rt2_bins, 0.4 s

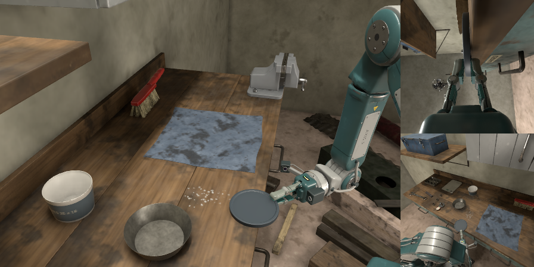R 330 -135 7, 66 76 0, 0 0 -100, 8. Camera 263 421 523, 35 -77 -53, -92 -40 -2

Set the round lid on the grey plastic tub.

0 131 128 142 128 128 128 255
